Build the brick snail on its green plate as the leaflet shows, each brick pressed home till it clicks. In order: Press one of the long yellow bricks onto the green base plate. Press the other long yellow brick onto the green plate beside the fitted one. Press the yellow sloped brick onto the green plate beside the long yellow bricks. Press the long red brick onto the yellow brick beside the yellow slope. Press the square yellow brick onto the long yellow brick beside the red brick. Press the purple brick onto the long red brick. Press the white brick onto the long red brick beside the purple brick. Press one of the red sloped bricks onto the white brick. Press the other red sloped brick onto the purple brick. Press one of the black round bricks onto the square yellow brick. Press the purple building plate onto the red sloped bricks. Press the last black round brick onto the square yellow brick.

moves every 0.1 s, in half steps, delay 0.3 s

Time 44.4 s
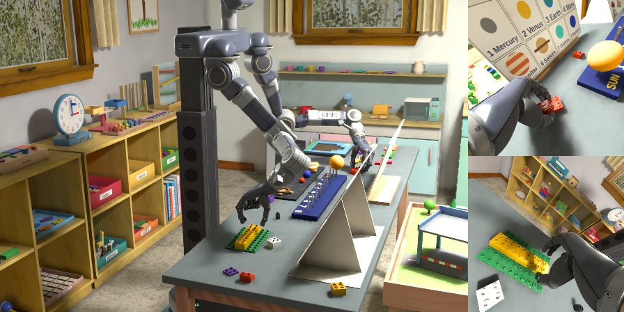C516 R510664647488599499405489530047t515516624i524578626m506577625r490540562l478540557e537615719 L626672802471593477444503583030t515475624i523430625m506430625r490460566l479461559e553628844

R478472437502470517500r500500502l500500501 Lt501484497i499507499m500505498r501500499l500500499
R477472435500468516500r500500502e493498478 Lt503468490i498516496m499512495r501500497l500500497
R475474432499466514500 Lt504460483i498520493m499517491
R474474430498466510500 Lt503465485i498518494r500500497l501500497
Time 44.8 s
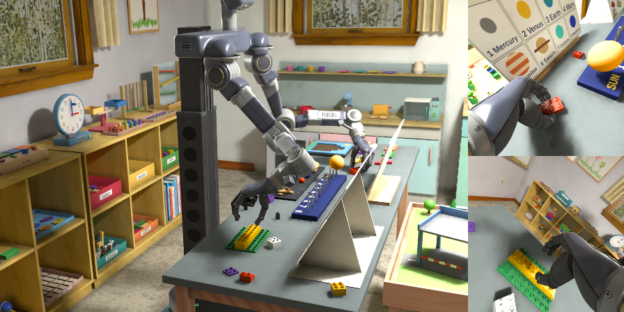C516 R505657634473596498404473508046t515516624i524578626m507577625r490540564l479539559e535614712 L627672802471593478444503583032t515478624i523429625m506433625r489460566l479461560e553628845

R472474429498466508500 Lt503466486i498519494m500518492r500500497l501499497
R472472429496466507500 Lt502468488i499518495m500517494r500500497
R472472429497464505500 Lt502471489i499516495m500515494r500500497l500500498
R470472429499464504500e490498481 Lt501475492i499513496m499512496r500500497l500500498
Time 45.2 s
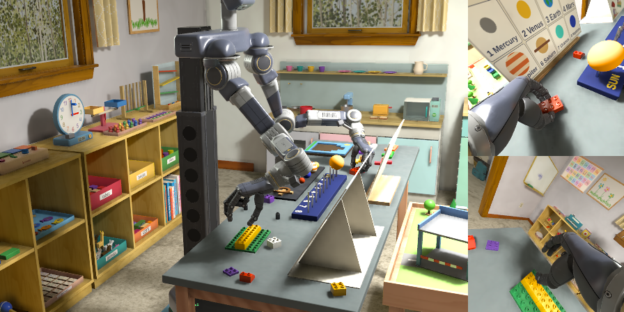C516 R499651618465593490408464484046t515516624i524578626m507577625r490540566l478539560e533614707 L627672802471593478444503583025t516473624i523432625m506433624r490460562l479461556e553628845

R468470428498464500500 Lt501480494i498510497m499509496l500500498
R470470429499464498500 Lt501484496i499508498m499508498r500499498l500499498
R471468431499466498500 Lt501487497i499507499m499506498
R473470434500468498500 Lt501487497i499506499m499508498r499499499l500499499
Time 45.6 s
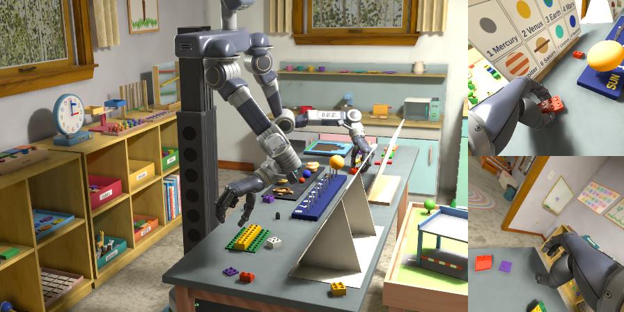C516 R493645602465592481417460460046t515516624i524578626m507577625r490540566l478539560e530614702 L626672802471593478444503583026t515474624i524433625m507433625r491460559l479460553e553628845

R477472443500472500500 Lt501486496i499507498m500508497r499499499l500499499
R481474452498476500500 Lt502484496i499508498m500509497
R482480463496480499500 Lt502483496r500499499
R486484472496486499500 Lt502480494i499509497m499510496r500498499
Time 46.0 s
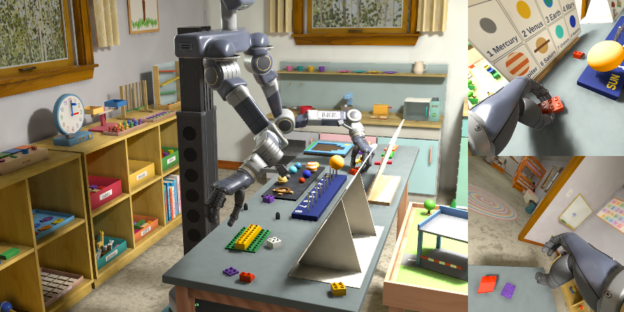C516 R487638586472592474430461440046t515516624i524578626m507577625r490540566l478539560e527612695 L626672802471593478444503583027t515475624i524433626m506433625r490459557l478459552e553628845

R492488484498490501500e500490490 Lt502479494
R494492490498494501500
Lt502478493i499510497m500511496
Lt502476493i499511497
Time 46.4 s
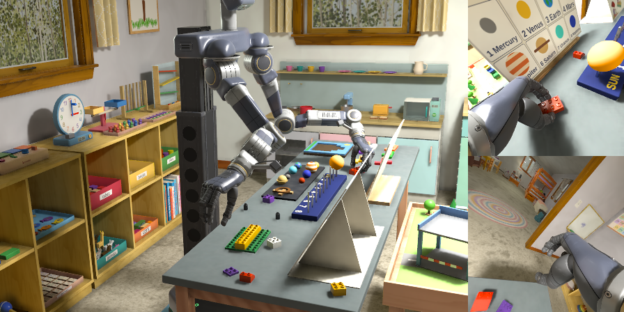C516 R484635578475592469438460432046t515516624i524578626m507577625r490540566l478539560e525609689 L626672802471593478444502583026t515475624i524433625m506434625r490457556l478458551e553628845

hold
hold
hold
hold
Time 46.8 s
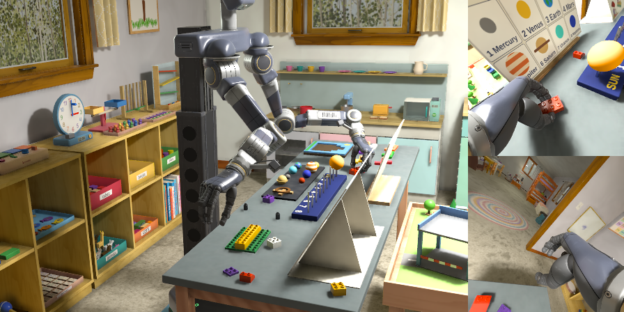C516 R484634577475591468440459431046t515516624i524578626m507577625r490540566l478539560e525608689 L626672802471593478444502583026t515475624i524433625m506434625r490457556l478458551e553627845

Lt502478493
R500498502
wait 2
L498490501
L491476502
L476460507498500500500
L461448509
L440438510497498497500
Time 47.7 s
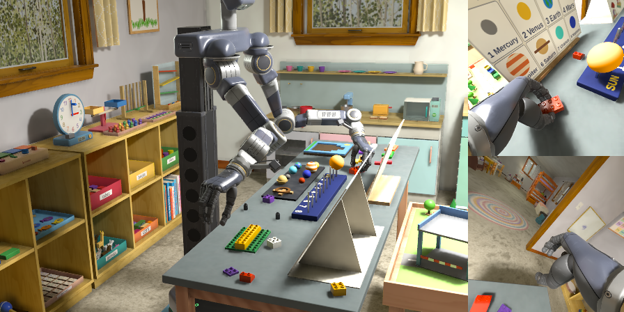C516 R484634577475591468440459431046t515516624i524578626m507577625r490540566l478539560e525608689 L626670802471593478444502582026t515475624i524433625m506434625r490457556l478458551e553627845

L425430511493496496500
L424426506491496496500
L432426500489496493500
L445432497489496493500
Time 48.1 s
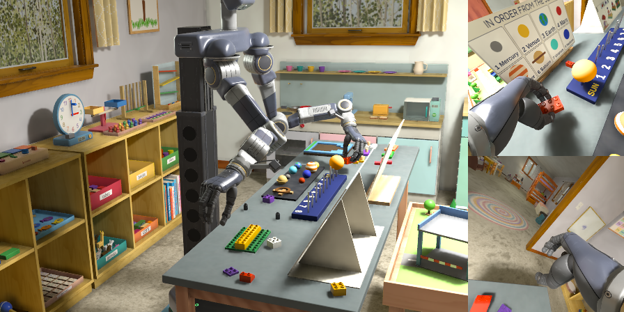C516 R484634577475591468440459431046t515516624i524578626m507577625r490540566l478539560e525608689 L616658804474593475442506582026t515475624i524433625m506434625r490457556l478458551e545631844

L458440496489496495500
L466452498493498496500
R499498504 L473464502495498497500
L481476502
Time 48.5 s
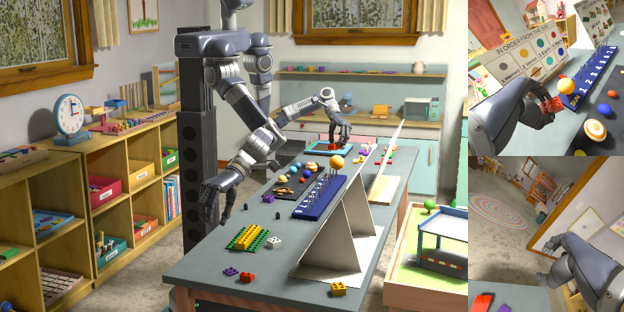C516 R484634577475591468440459431046t515516624i524578626m507577625r490540566l478539560e525608689 L604644804479592468440514579026t515474624i524433625m506434625r490457556l478458551e532634838

L487486501
L493492502
hold
L500500502
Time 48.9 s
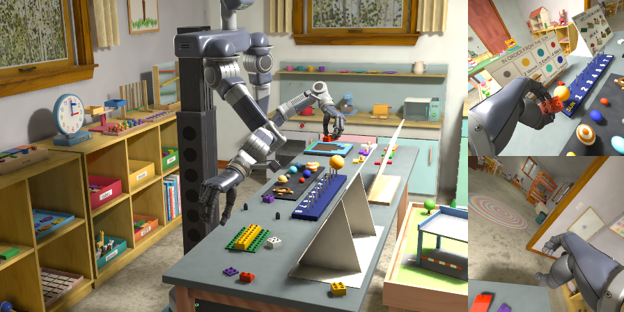C516 R484634577475591468440459431046t515516624i524578626m507577625r490540566l478539560e525609689 L597635803482592464439519577026t515474624i524433625m506434625r490457556l478458551e529634836

hold
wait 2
B499498501
B498491505
B496482510
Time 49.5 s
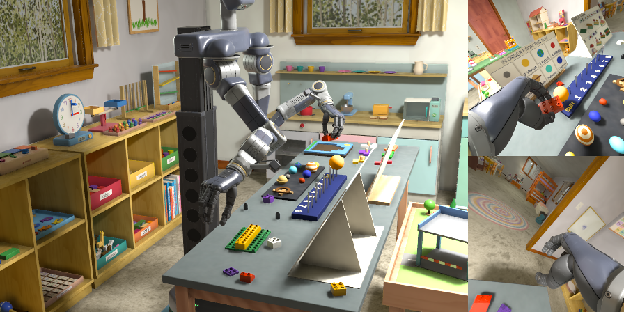C516 R484634577475591468440459431046t515516624i524578626m507577625r490540566l478539560e525609689 L597635803482591464439519577026t515474624i524433625m506434625r490457556l478458551e529634836

B494473516
B492465520
B490457524
B489450528
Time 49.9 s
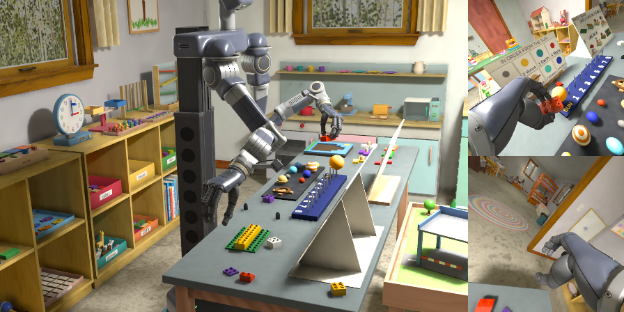C516 R485633574476591467441459431046t515516624i524578626m507577625r490540566l478539560e525609686 L595635802482591463438519576026t515474624i524433625m506434625r490457556l478458551e526634833

B488445532
B488441534
Lt503478493 B487439535
B487437536
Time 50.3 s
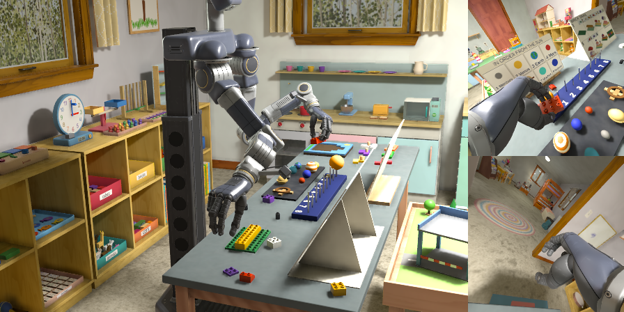C516 R492634556479591465447459426046t515516624i524578626m507577625r490540566l478539560e522609673 L581635792486591462432519571026t515474624i524433625m506434625r490457556l478458551e512634820

B487437536
B487439535
B488442533
B489446531
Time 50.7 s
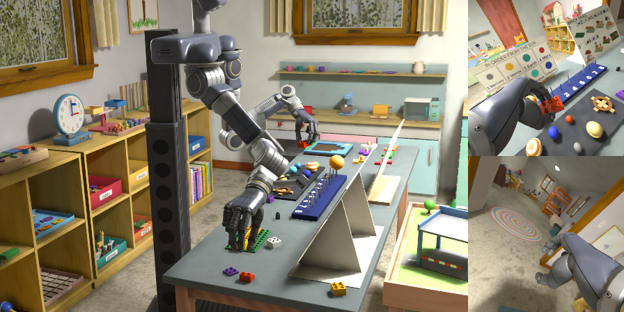C516 R503634533483591463456459420046t515516624i524578626m507577625r490540566l478539560e520609654 L566635778490591461424519563026t516474624i524433625m506434625r490457556l478458551e494634799

B489452528
B490458524
B492465520
B494474515
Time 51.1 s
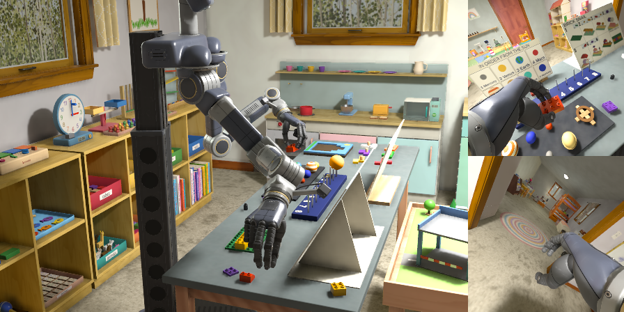C516 R515634513487591462464460416046t515516624i524578626m507577625r490540566l478539560e520608635 L553635763494592460418519555026t516474624i524433625m506434625r490457556l478458551e479634777

B496483510
B498492504
hold
hold
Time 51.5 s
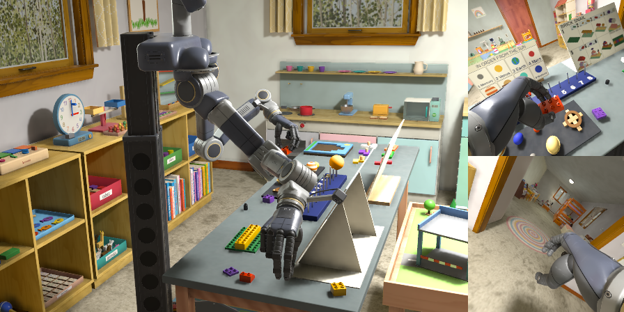C516 R523635503489591461469460414046t515516624i524578626m507577625r490540566l478539560e521609624 L546635755496592460415519550026t516474624i524433625m506434625r490457556l478458551e471634762

hold
hold
L495494488
L493490480
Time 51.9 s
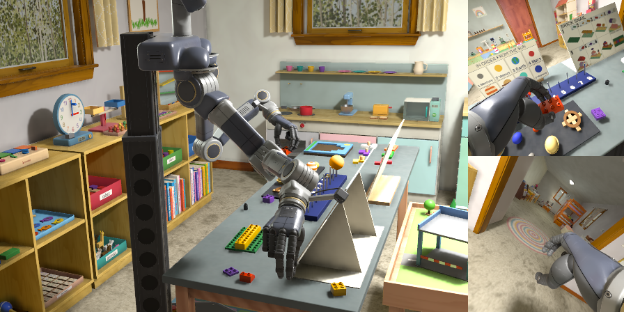C516 R523634503489591461469459414046t515516624i524578626m507577625r490540566l478539560e521609622 L546635755496591460415519549026t516474624i524433625m506434625r490457556l478458551e471634761

L493484461498498500500
L494480441496496501500
L498478421
L504478406498498501500
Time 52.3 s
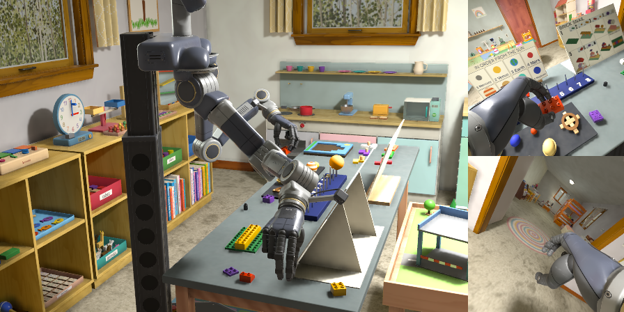C516 R523634503489591461469459414046t515516624i524578626m507577625r490540566l478539560e521609622 L545634751497591460415519549026t516474624i524433625m506434625r490457556l478458551e470635760

L510482400496496501500
L510486398496494501500
L508492397496496501500
L506496397494496499500
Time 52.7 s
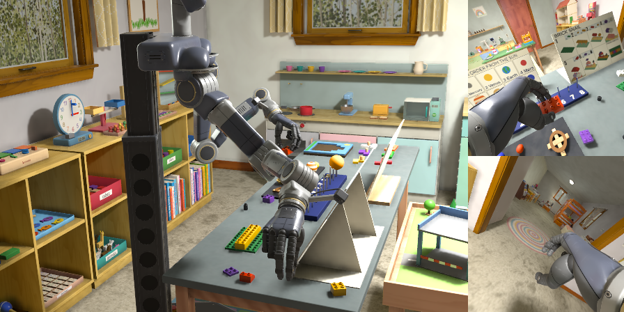C516 R523634503489591461469459414046t515516624i524578626m507577625r490540566l478539560e521609622 L546629732496590457414519547026t516474624i524433625m506434625r490457556l478458551e467635756

L502502398494494499500
L496506396496494501500
L490510397496496501500
L485514400496496501500
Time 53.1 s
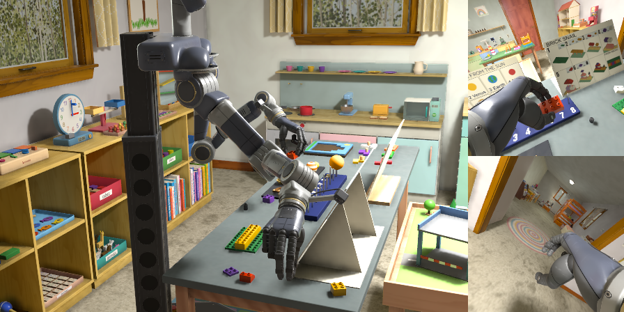C516 R523634503489591461469459414046t515516624i524578626m507577625r490540566l478539560e521609622 L548628709497589454412520543026t516474624i524433625m506434625r490457556l478458551e467635756

L478518402496494501500
L470520404494494499500
L461524406494496499500
L454528411496496501500
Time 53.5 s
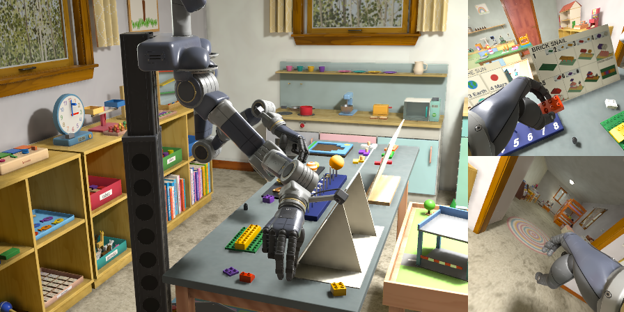C516 R523634503489591461469459414046t515516624i524578626m507577625r490540566l478539560e521609622 L545630685497588452410519540026t516474624i524433625m506434625r490457556l478458551e470635758

L446532417496496501500t501478493i498511497m500510496
L438534423496496501500
L432538432496496501500
L428542441496496499500
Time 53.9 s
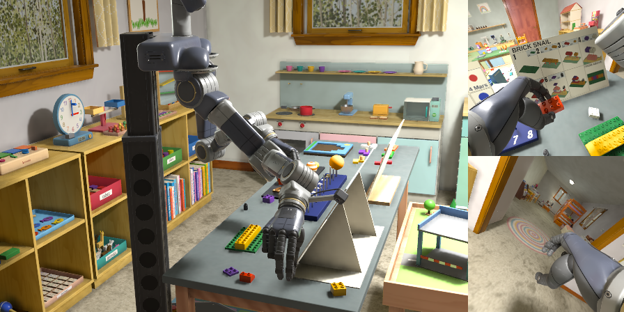C516 R523634503489591461469459414046t515516624i524578626m507577625r490540566l478539560e521609622 L538635666499586449409520537026t516474624i524433625m506434625r490457556l478458551e473634758

L423546451496498501500
L427548462496498501500
L436548474
L448546485
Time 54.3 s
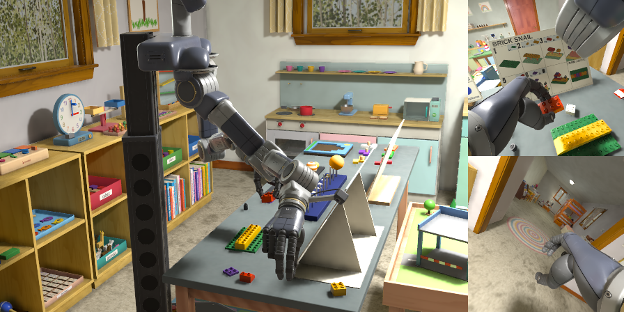C516 R523634503489591461469459414046t515516624i524578626m507577625r490540566l478539560e521609622 L523644651500585447408521534026t516474624i523433625m507434625r490457556l478458551e474634757

L465542494
L476538498
L487526501
L496516501
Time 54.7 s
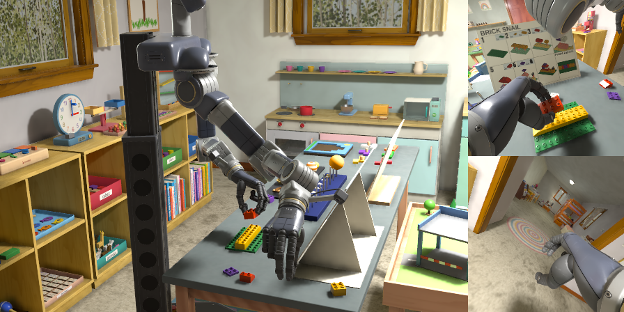C516 R523634503489591461469459414046t515516624i524578626m507577625r490540566l478539560e521609622 L508656644500584446408521533026t516474624i523433625m507434625r490457556l478458551e471635757

L500510502
L500506502
hold
hold
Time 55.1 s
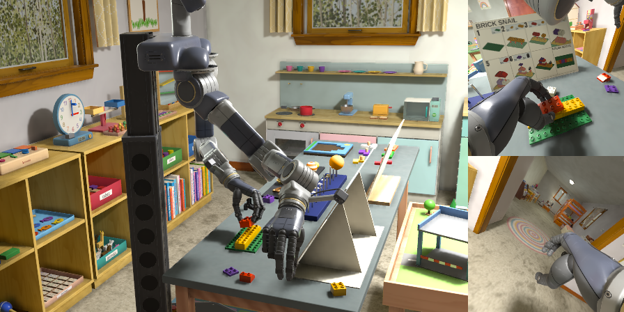C516 R523634503489591461469459414046t515516624i524578626m507577625r490540566l478539560e521609622 L506661643500584446408521533026t516474624i523433625m507434625r490457556l478458551e469635757

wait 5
L499498504
hold
hold
hold
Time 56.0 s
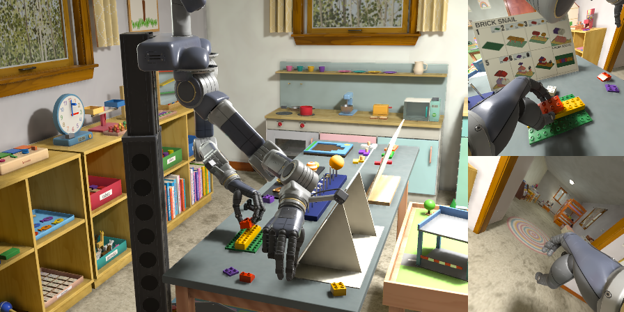C516 R523634503489591461469459414046t515516624i524578626m507577625r490540566l478539560e521609622 L506662643500584446408521533026t516474624i523433625m507434625r490457556l478458551e469635758

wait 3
L501506504498504500500
L505510505496506499500
L503508503
L502502499
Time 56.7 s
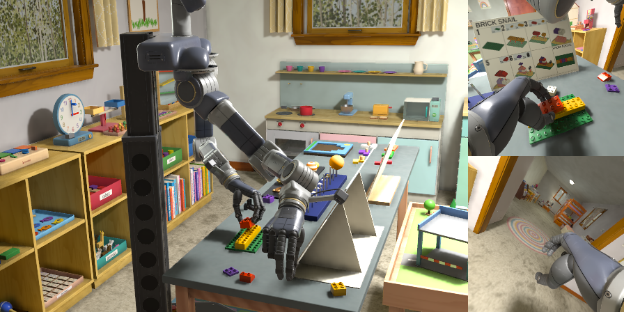C516 R523634503489591461469459414046t515516624i524578626m507577625r490540566l478539560e521609622 L506662643500584445408521533026t516474624i523433625m507434625r490457556l478458551e468635758

L500500498
L501500496501500502500
L501502494513500507500e571498486
L502504492526500510500t502473491i499513496m499513495
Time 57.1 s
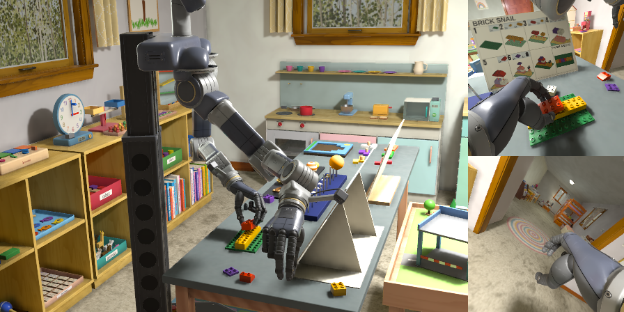C516 R523634503489591461469459414046t515516624i524578626m507577625r490540566l478539560e521609622 L507664643499583444409522535026t516474624i523433625m507434625r490457556l478458551e466635758

L506506493532500514500t504462484i498519494m498518492
L502506492530502513500t504461483i498520493m498519492
L501510496519500509500t504460482i497521492m499520491
L498516500505500503500
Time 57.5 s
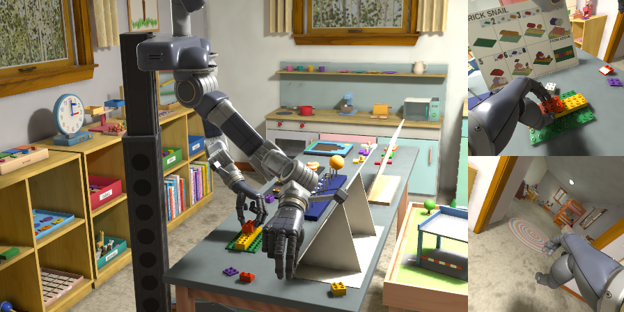C516 R523634503489591461469459414046t515516624i524578626m507577625r490540566l478539560e521608622 L508665642494589456408512537026t516474624i524433625m507434625r490457556l478458551e480634755

L497524503
L497528503
hold
R500500500
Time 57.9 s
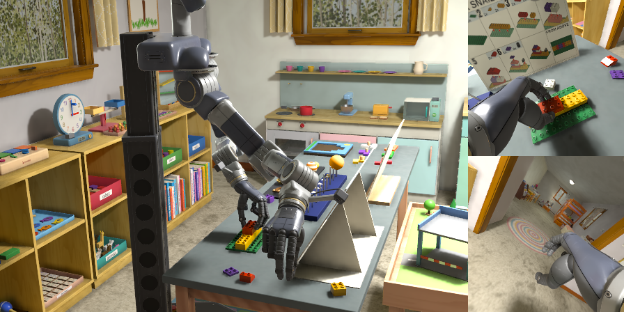C516 R523634503489591461469459414046t515516624i524578626m507577625r490540566l478539560e521608622 L508666641489593465408503538025t516474624i523434625m507434625r490457556l478458551e492631748

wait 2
L497518503t503468488i498515495m499514494
L497514503t501489498i499505499m499505499
L496510501t500501500i500499500m500499500
L496506501t500502500i500498500m500498500
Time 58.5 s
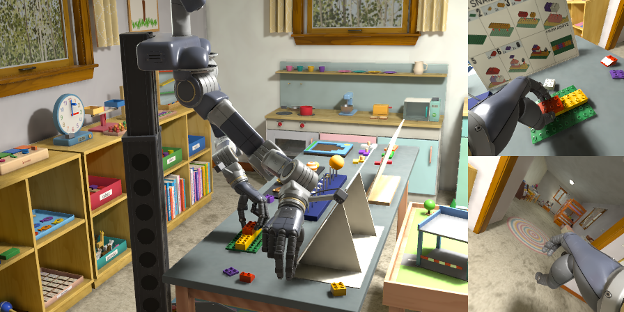C516 R523634503489591461469459414046t515516624i524578626m507577625r490540566l478539560e521609622 L508666642489593465408503538025t516474624i523434625m507434624r490457556l478458551e491631748

L495502503t500503500i500497500m500497500
L497496503t500504500i500496500m500497500
R499498506500496500500 L497488503t499509500i500490500m500490500r500502504l500501504
R502500511500492498500 L501478504499500498500t499507500i500493500m500492500r500501503l500501503
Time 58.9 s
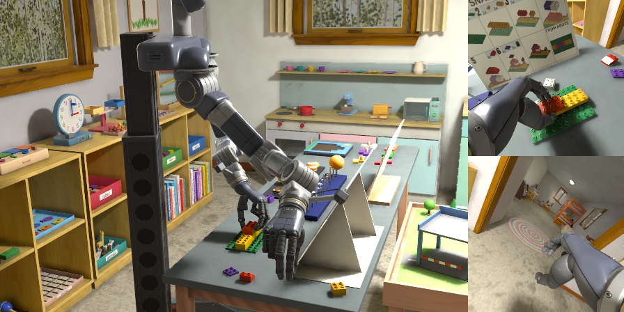C516 R523634503489591461469459414046t515516624i524578626m507577625r490540566l478539560e521609622 L508666641488593466408503538029t516476624i523432625m507432625r490457556l478458551e491631748

R504504515503486497500 L509462513499500494500t499504500i500497500r500502506l501502506
R507508520505478497500 L519448525498500491500r500501504l500501503
R512510528505472497500 L530440538499500487500t500499500r500500504l500500503e490504524
R513510532505468497500 L541436551500498484500t500499500r500500502l500500502e483506529
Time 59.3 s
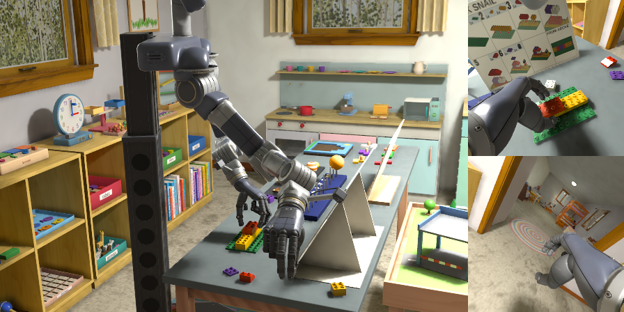C516 R524635504492592461473460412046t515516624i524578626m507577625r490540566l478539560e521609623 L509663642490593465408504538047t515484624i523423625m507423625r490458559l478459554e491631748

R515510532505464497500 L549438559498498481500i500499500r500500502e468510531
R515510530507464496500 L551442562500500482500r500500502e458510529
R515508530507464496500 L551448560500500484500r500500502l501500501e454508522
R516508528507464498500 L550456557499498485500r500501501
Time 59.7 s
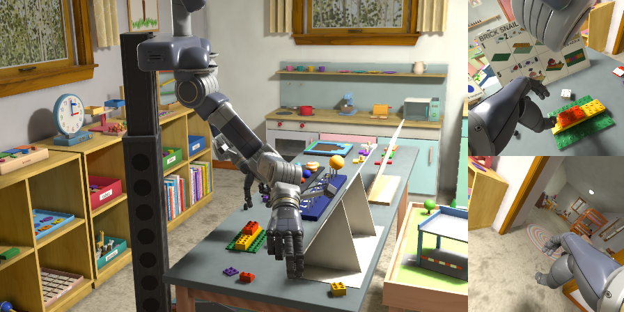C516 R528637510502593464492464407046t515516624i524578626m507577625r490540566l478539560e520613628 L517649651500594465408514537046t515484624i523423625m507422625r490459564l478460558e488632753

R518508529507464498500 L543464552501498488500r500501501
R515508530507464498500 L538470546501498488500
R515508530507462498500 L530478536500498490500
R516508528507464498500 L524484528502500492500
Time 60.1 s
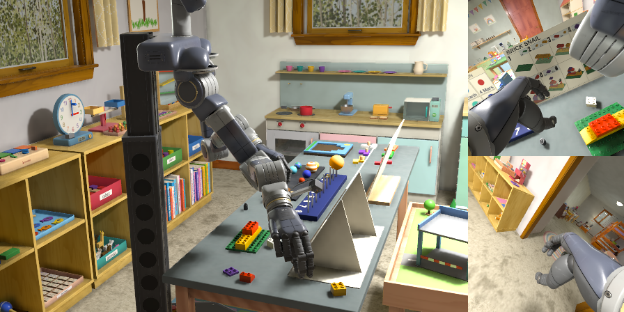C516 R532639516513595471517469407046t515516624i524578626m507577625r490540566l478539560e514618630 L529639664511593464410525537046t515484624i523423625m507422625r490460566l479461559e477634758

R518508529506464499500 L516490520501500496500
R517510531508464500500 L509494514499498498500
R516508528508464500500
R516506528508464502500
